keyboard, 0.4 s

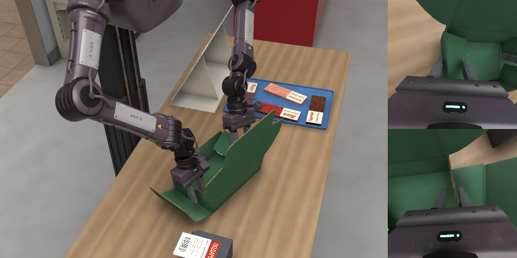R -42 1125 960, 21 95 -22, -70 -1 -72, 30. L 109 1095 1142, 10 88 -47, -73 -26 -63, 46. Base. Camera 1168, -3 66 75, 100 5 0

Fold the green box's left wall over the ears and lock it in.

R> a16 r61 w14 q13 j1 z40 L> x1
